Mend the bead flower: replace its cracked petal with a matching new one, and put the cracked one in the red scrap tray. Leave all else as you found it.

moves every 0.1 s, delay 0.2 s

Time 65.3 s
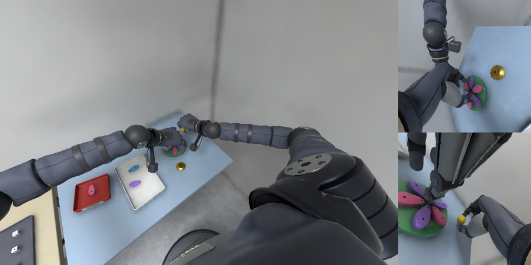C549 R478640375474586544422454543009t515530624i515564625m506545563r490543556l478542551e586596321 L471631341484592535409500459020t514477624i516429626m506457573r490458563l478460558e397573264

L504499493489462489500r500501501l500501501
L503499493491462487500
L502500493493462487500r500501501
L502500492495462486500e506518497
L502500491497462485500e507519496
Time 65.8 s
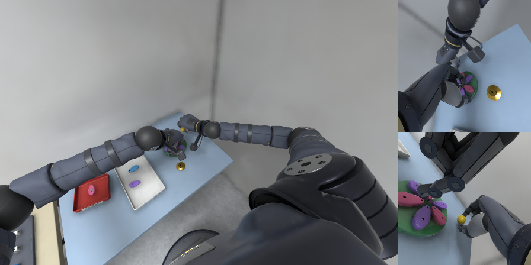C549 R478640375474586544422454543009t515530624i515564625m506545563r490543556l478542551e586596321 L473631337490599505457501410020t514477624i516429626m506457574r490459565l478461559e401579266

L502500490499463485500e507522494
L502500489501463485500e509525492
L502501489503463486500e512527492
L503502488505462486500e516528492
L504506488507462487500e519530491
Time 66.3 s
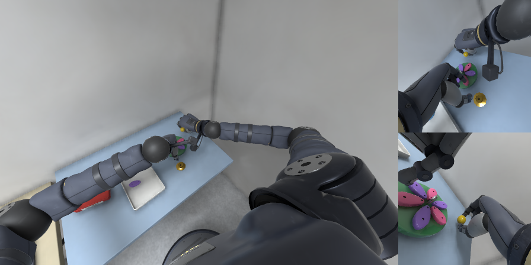C549 R478640375474586544422454543009t515530624i515564625m506545563r490543556l478542551e586596321 L475631331516599505525501403020t514477624i516429626m506457574r490459565l478461559e405591262

L504511488508464488500e523531490
L504517488509468491500e524530489
L504519490508472493500e524526489
L503515493506480495500e519518492
L502510496504488498500
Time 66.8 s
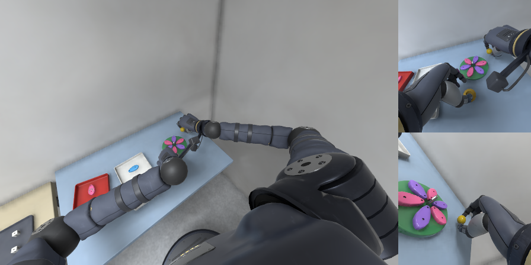C549 R478640375474586544422454543009t515530624i515564625m506545563r490543556l478542551e586596321 L477636326525591533579500439020t514478624i516429626m506457574r490459566l478461559e415607257

Rt502513496 L501505498
hold
L500500500500500500500
hold
hold
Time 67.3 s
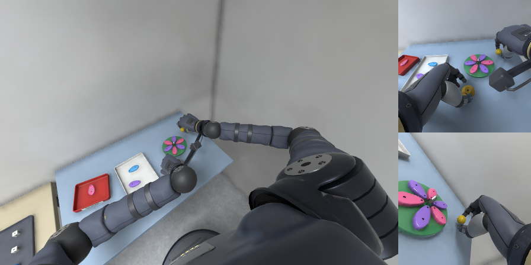C549 R478640375474586544422454543009t516530624i515564625m506545563r490543556l478542551e586596321 L478640325522588541588500452020t514478624i516429626m506457574r490459566l478461559e421613254

L500502501
L500506501
L500510500500499500500
L500513500
L500512500
L500508500
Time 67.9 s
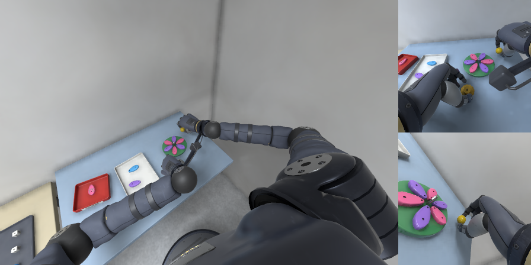C549 R478640375474586544422454543009t516530624i515564625m506545563r490543556l478542551e586596321 L478643325522588541588501453020t514478624i516429626m506457574r490459566l478461559e421614253

hold
L500502500
L500502500
hold
Lt500496500i500504500
Lt500492500i500509500
Lt500494499i500506499m500500499
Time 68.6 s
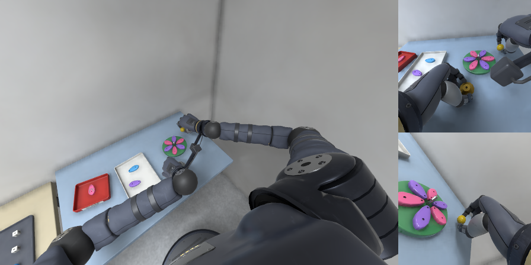C549 R478640375474586545422454543009t516530624i515564625m506545563r490543556l478542551e586596321 L478645325522588541588500453019t515477624i516429626m506457574r490459566l478461559e421615253

Lt500485496i501514496m500500497r500500498l501500498
Lt501477493i503521493r500500497
L499500501t501475492i503523492m500500497l501500497
L499498500m500500497r500500497
L499495500m500500497r500500497l500500498
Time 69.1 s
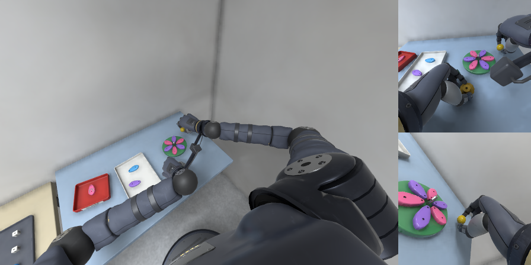C549 R478640375474586545422454543009t516530624i515564625m506545563r490543556l478542551e586596321 L478645325522588541588500453014t516474625i515434626m506457571r490460563l479461557e421615253

L500491500t501482495i503516495m500500497l500500498
L500486500t501488497i502510497m500500497r500500497l500499498e498493506
L500481501m500500497l500499498
L498474507500502500500m500500497r500499497l500499498
L495470515500503500500l500499498
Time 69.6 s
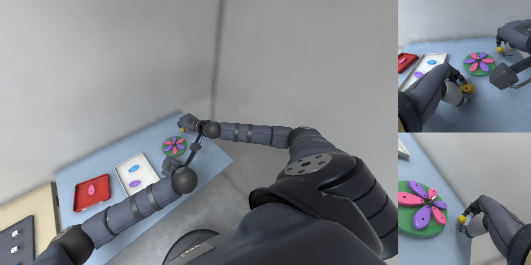C549 R478640375474586545422454543009t516530624i515564625m506545563r490543556l478542551e586596321 L478642325522588541588500453014t515474625i515434625m506457567r491460560l479460554e421613254

L489478530500505500500m500499498r499499498e492483514
L483489543500507500500e490481513
L481496548500508500500t501487497i501512497m500499499r499499499l500499499e491482511
L482499545501507500500t501485496i502514496r500498499e494485510
L487503532501505500500t501482495i502516495
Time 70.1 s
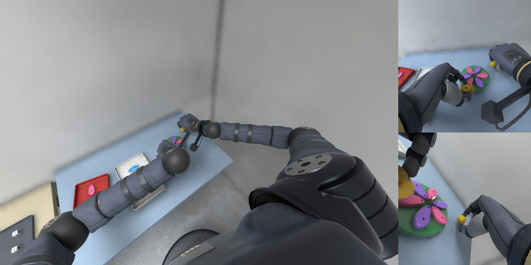C549 R478640375474586544422454543009t516530624i515564625m506545563r490543556l478542551e586596321 L474630338525589539584500446014t515474624i515433625m506456563r490459556l478459551e418606260

L493505519501503500500t502480494i503518494
L497507508500502500500t502478493i503521493
L499507502t502485496i502514496
L499505499t501489497i501511497
L500502499
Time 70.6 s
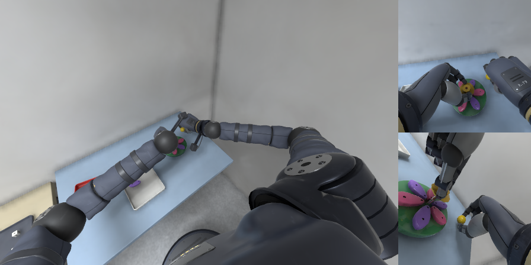C549 R478640375474586544422454543009t516530624i515564625m506545563r490543556l478542551e586596321 L468632352528588537579501439015t515474624i516433625m506455563r490457556l478458551e417601263

hold
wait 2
L500501500
L500502500
L500504500
L500506500
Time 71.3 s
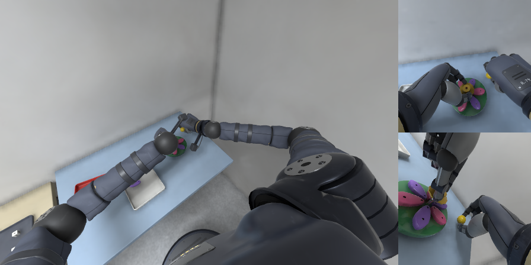C549 R478640375474586544422454543009t516530624i515564625m506545563r490543556l478542551e586596321 L468633352528588537579501439015t515474624i515433625m506455563r490457556l478458551e417602263

L499507500
L499508499
L500510499t501486497i502513497
L500509500t501489497i502511497
L500506500
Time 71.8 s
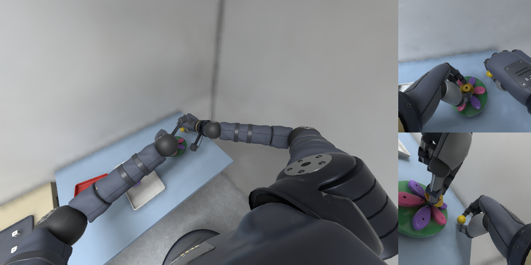C549 R478640375474586544422454543009t516530624i515564625m506545563r490543556l478542551e586596321 L468636352528588537579501439015t515474624i515433625m506455563r490457556l478458551e418603262

L500504500i501511497
hold
hold
hold
Lt500490498i501510498m500500501r500500501l500500501
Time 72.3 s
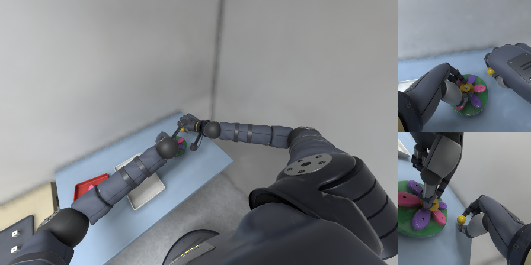C549 R478640375474586544422454543009t516530624i515564625m506545563r490543556l478542551e586596321 L468640352528588537579501439015t515474624i515433625m506455563r490457556l478458551e418605261

Lt500495499i501504499m500501505r500500503l501502504
Lt500502500i500499500m500499507r500502507l501502506
R500498500 L500499500t500504500i500497500m500500506r500503508l501502506
R500492500 L500492499i500496500l500501504e497495502
R499484499500499499500 L500484499i500498500m500500502r500501503l500501503e496492504
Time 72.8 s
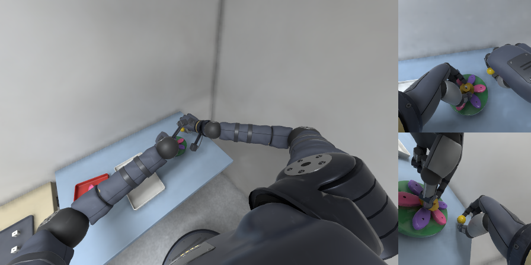C549 R478640375474586544422454543009t516530624i515564625m506545563r490543556l478542551e586596321 L468640352528588537579501439015t515474624i515432625m507455568r490458561l479460556e418605261

R498477497501493496500 L499482499501499501500m500500502r500500502
R497476494502487492500 L498484496503499502500m500500502
R496484492502479487500 L493490489508496505500m500500502
R495494489502473483500 L487498482513493508500
R495497489503472483500 L486505480515492509500m500500502
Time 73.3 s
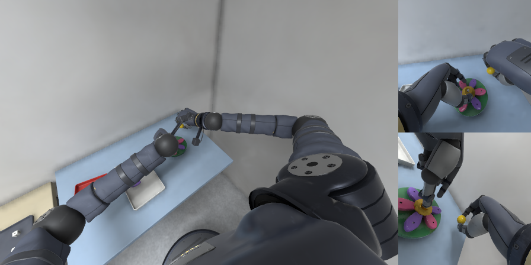C549 R477631373476587543413461531009t516530624i515564625m506545563r490543556l478542551e587587325 L467632351525588541580505440020t515477624i515429626m507456572r490460566l479461559e417602262

R495498489502472485500 L486508480515492508500e493512484
R496500489501472485500 L489510484513493506500m500501501e495510487
R495499489501471485500 L494512490508496504500
R493499487500469484500 L497514495504498502500
R492499486500467484500 L499515498501499501500
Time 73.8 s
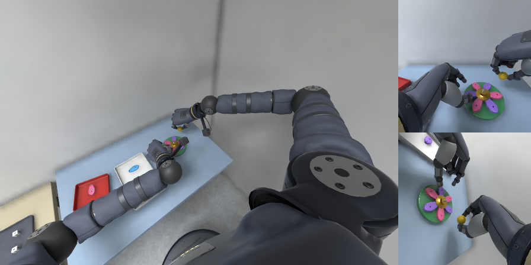C549 R475630368483592536402489481009t516530624i515564625m506545563r490543556l478542551e581568336 L460635343507577564585529456020t515477624i515429626m507456574r490460566l479461559e413608254

R492499485500464484500 L500513500
R493499486499462484500 L500509500
R493499486498461484500 L500504500
R493500486498461485500 L499503500
R493500487498461486500 Lt498502501
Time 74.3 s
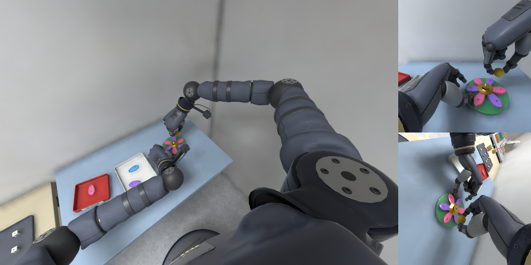C549 R471630359491596525441516420009t516530624i515564625m506545563r490543556l478542551e560566344 L459641342505575566585531458018t517476624i515429626m507457574r490460566l479461559e414611252

R494500489498463487500e453495504
R495501490497469489500 Lt497502501
R497503493498478493500 Lt497503500
R498507496499486496500 Lt496503500
R500509499
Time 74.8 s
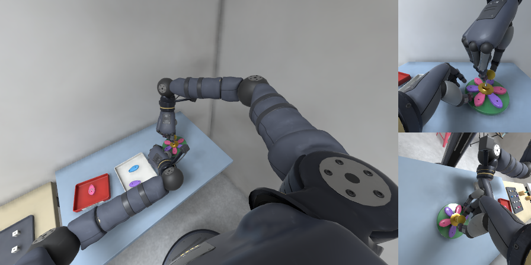C549 R469630353497598518498518402009t516530624i515564625m506545563r490543556l478542551e541565346 L459641342505575566585531458018t517476625i515429626m507457574r490460566l479461559e414611252

R500508500500499499500 Lt495504500
Rt500513496i503485495
Lt495504500
R500500500 Lt495504500
hold
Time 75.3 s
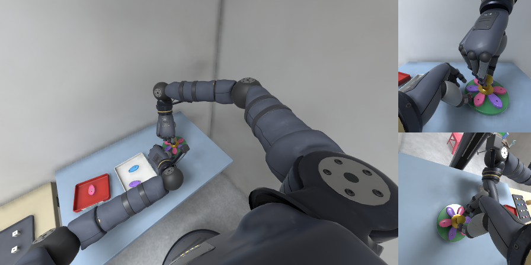C549 R469633352499598517507518402009t515530624i516564625m506545563r490543556l478542551e536567345 L459641342505575566585531458018t516476624i515429626m507457574r490460566l479461559e414611252

Lt494505501
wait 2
Lt494505500
hold
Lt494506500
R500500501t502514496
Lt494506500
Lt493506500
hold
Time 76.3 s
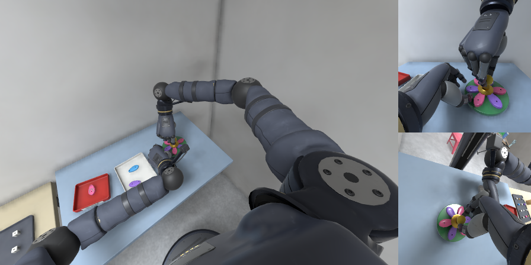C549 R469633353499598518506518402010t515530624i516563625m506545563r490543556l478542551e536567345 L459641342505575566585531458019t516476624i515429626m507457574r490460566l479461559e414611252

hold
R498502500
R497503500
R497503500
R497503500
R499505500t503514496 Lt493506501
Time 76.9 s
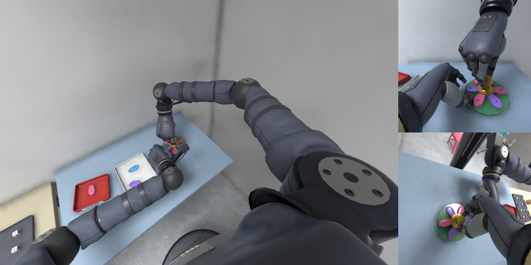C549 R468634353499598518506518402010t515530624i516563625m506545563r490543556l478542551e535567345 L459641342505575566585531458019t515477624i515429626m507457574r490460566l479461559e414611252

R500506500
R500505500
R500505501 Lt492507500
hold
Ri501487496
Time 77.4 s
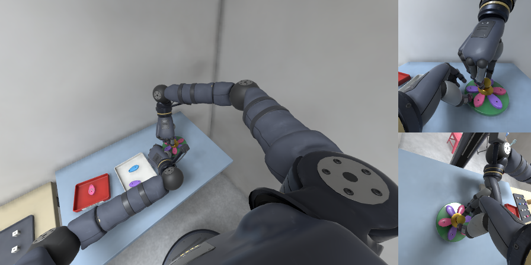C549 R467636352499598517506518402010t517529624i516563625m506545563r490543556l478542551e535569345 L459640342505575566585531458019t515476625i515429626m507457574r490460566l479461559e414611252

hold
hold
Rt501510497i502490497
Rt500504499i500497499
Rt500499500i500501500 Lt493507499
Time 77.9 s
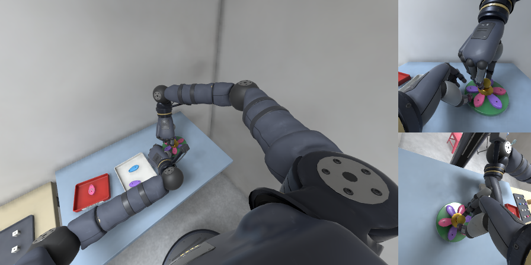C549 R467636353498598517506517402010t517529624i515563625m506545563r490543556l478542551e535569345 L459640342505575566585531458019t515477625i515429626m507457574r490460566l479461559e414611252

Rt500498500i500502500
R502500501500498500500t500497500i500503500
R503498501500492500500t500497500i500503500
R503498501500476500500e489494500
R502499500500462500500
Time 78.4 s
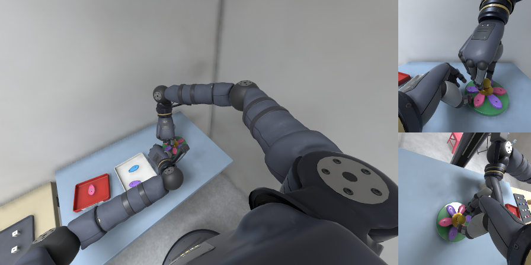C549 R468637353498598517508517402014t517526624i515566625m506545563r490543556l478542551e535569345 L459640342505575566585531458020t515478624i515429626m507457574r490460566l479461559e414611252

R500500500500462499500t499499500i500501500m500499505r500500503l500498503 Lt494507501
R500500500500470499500i500501500m500500506r500499504l500499503
R500500500500483500500i500501500m500500506r500498507l501498505
R500500501500494500500m500501504l501499503
Rm500500502r500500503l500500502
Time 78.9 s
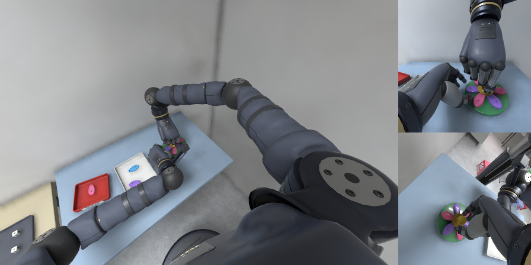C549 R469636353489598514560517422018t516524624i515569625m506544568r490542559l478541554e528567344 L459640342505575566585531458020t515478624i515429626m507457574r490460566l479461559e414611252

Rm500500502r500500502l500500502
Rt499504500i500497500m500499504r500499503l501499504
R500500500t499505500i500491500l501499503
Ri500496500 Lt494506501
Rt500504500i500501500
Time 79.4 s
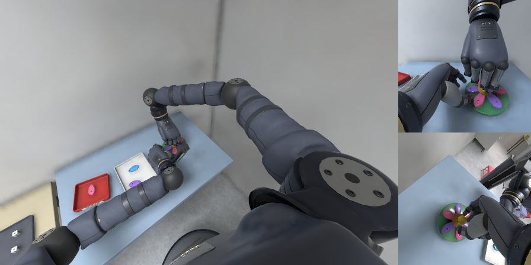C549 R469636353489598513562517424017t515525624i515569625m507544572r490541565l479539558e528567344 L459640342505575566585531458020t515478624i515429626m507457574r490460566l479461559e414611252

R500500500500502500500i500496499
R499501500500511500500t501508498i501490498m500500497r500501498l500500498
R499501500500522500500t501513496i502485496r500500497e507500501
R499501500500537500500t501514496m500500497r500500497l501500497
R499501500500550500500t501515496i502486496m500500497r500500497 Lt495507500
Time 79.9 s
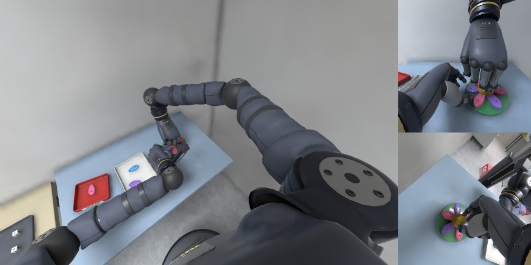C549 R469636353491598515553517417011t515529624i515564625m507544573r490540565l479539558e529567344 L459640342505575566585531458019t515477625i515429626m507457574r490460566l479461559e414611252

R498500501500556500500m500500497r500500497l501501497e531503502
R498501501500557500500m500500497r500500497
R498501501500557500500m500500497r500500497l500500498e535498501
R499501502500557501500t502514496m500500497r500500497l500500498
R499501502500555501500 Lt495507500
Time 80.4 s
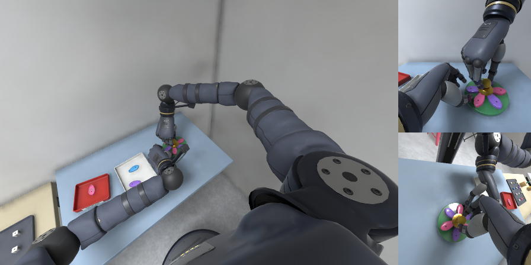C549 R468636353505598517473518405010t515529624i515564625m507544569r490540561l479540555e541569345 L459641342505575566585531458019t515477625i515429626m507457574r490460566l479461559e414611252

R499501502500553500500m500500497r500501498l500501498
R499501502500549500500e523490498
R500501502500546500500
R500501501500544500500m500501498r499501499l500501499
R500501501500543500500
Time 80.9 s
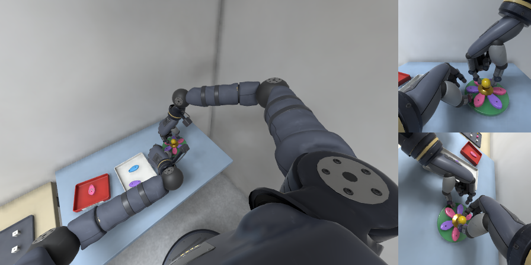C549 R468636353517598505406518471010t515529624i515564625m507544564r491541557l479541552e557566345 L459641342505575566585531458019t515477624i515429626m507457574r490460566l479461559e414611252

R500501501500543500500
R501501502500545500500r500501499
R501501502500548500500
R501501501500550499500
R501501501499554499500
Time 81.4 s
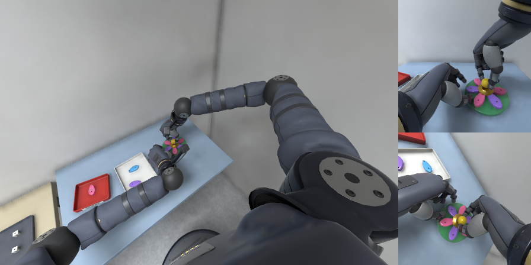C549 R468636353515599492414517548010t514529624i515564625m507545562r490542556l478542551e560565344 L459641342505575566585531458019t515477624i515429626m507457574r490460566l479461559e414611252

R501501501500557500500e472511502 Lt495506500
R501501500500558500500
R501501500500557499500e467511500
R501501500499557499500
R501501499499558499500
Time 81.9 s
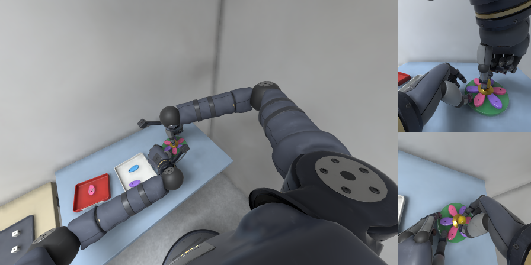C549 R468636353500599483494517598010t515529624i515564625m507545562r490542556l478542551e549570345 L459641342505575566585531458019t515477624i515429626m507457574r490460566l479461559e414611252

R501501499499558499500e469510496
R501501499499553499500e473499498
R500501499500541499500e480494499
R500501499500528499500e487493500
R500500499499514500500
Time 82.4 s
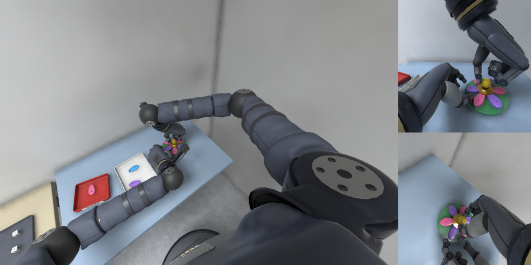C549 R469636353485598491582518555011t514529624i515564625m507545562r490542556l478542551e534575343 L459641342505575566585531458019t515477624i515429626m507457574r490460566l479461559e414611252

Lt494505501
R500501500
hold
hold
hold
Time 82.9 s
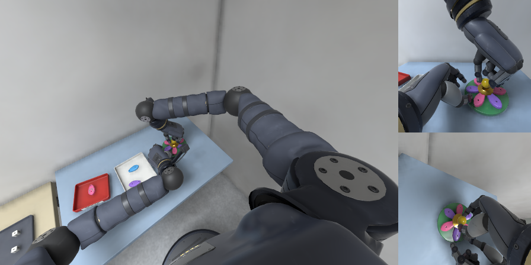C549 R469636353484598495593517532010t515529624i515564625m507545562r490542556l478542551e531573343 L459640342505575566585531458019t515477624i515429626m507457574r490460566l479461559e414611252

hold
Lt495506500
R499501500
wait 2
Rt502509498i502491498
R499501500500499500500t500502500i500498500
R499501501500490500500t500499500i500501500
R499501501500478500500t500498500i500502500
R499501502500463500500t500496500i500503500
R499501502500451500500t500496500i500503500e520486505
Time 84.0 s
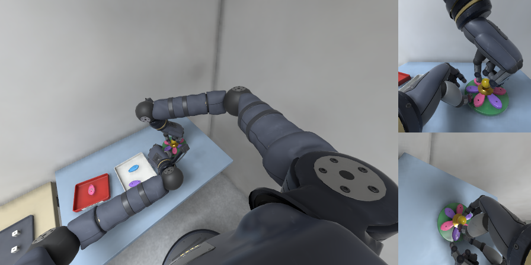C549 R469636353484599493589517542013t515528625i515566626m507545562r490542556l478542551e532572344 L459640342505575566585531458019t515477624i515429626m507457574r490460566l479461559e414611252

R499500502500445500500
R499500501500443500500m500499505r500500503l500500503
R498500501500443500500m500498507r500499504l500499503e531488502
R498500501500443500500m499499508r500498507l501498506
R498500500499443500500m499500506l500499504e531489499 Lt495505500
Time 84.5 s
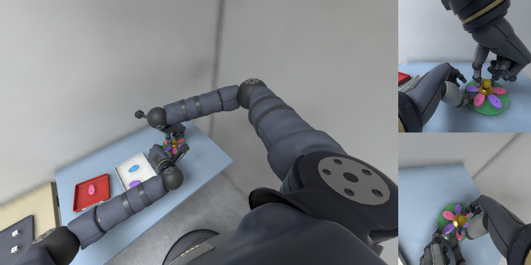C549 R468636353495599483528517594018t515524625i515569626m507545564r490542557l478541552e542567346 L459640342505575566585531458019t515477624i515429626m507457574r490460566l479461559e414611252

R499500499499443500500m500500504r500500503l500500503
R499500500500447501500r500500502l500500502e522490498
R499501499500451501500m500500502r500500502e515486499
R498499500499454501500r500500502
R499499501500457500500l500500501
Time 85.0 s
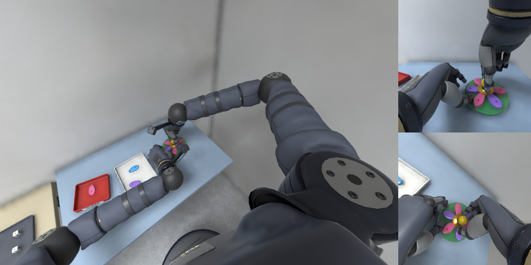C549 R468637353514598489427518566018t515524625i515570626m507543573r490540564l478540558e557560345 L459641342505575566585531458019t515477624i515429626m507457574r490460566l479461559e414611252

R500500500500459500500
R500500499500459500500
R499500499500459501500l501499501
R499501499500458500500
R500501499500453500500e485522500
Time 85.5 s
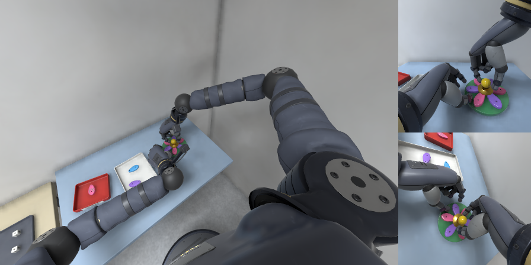C549 R468636353518598500402518501018t515524625i515570626m506543574r490541566l478540559e558559345 L459641342505575566585531458019t515477624i515429626m507457574r490460566l479461559e414611252

R501500499499448500500
R502501499499445500500
R501500499500443500500
R501501499501442500500e464502500
R501500500501442500500
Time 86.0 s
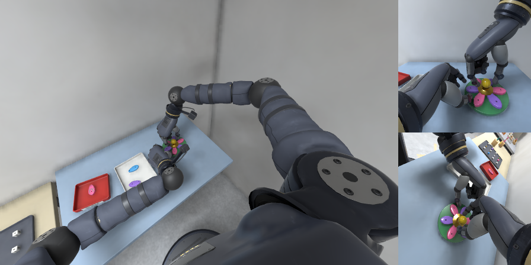C549 R468636353511599513437517424018t515524625i515570626m506543574r490540566l479539560e548568345 L459641342505575566585531458019t515477624i515429626m507457574r490460566l479461559e414611252

R501500501500443500500e467494498 Lt496504501
R501500502500445499500e468488498
R501500502500455499500
R501500501500468500500
R501501501500483500500
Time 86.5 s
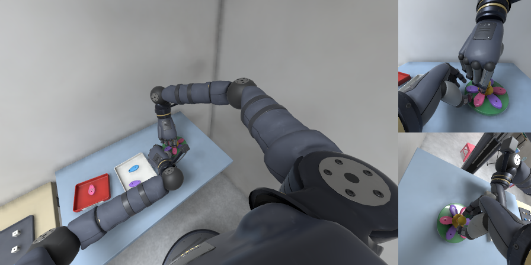C549 R468636352494599516536517408018t515524625i515570626m506543574r490540566l479539560e531566345 L459641342505575566585531458018t515476624i515429626m507457574r490460566l479461559e414611252

Lt495505500
hold
hold
Rt500506500i500493500
hold
Rt500505500i500493500
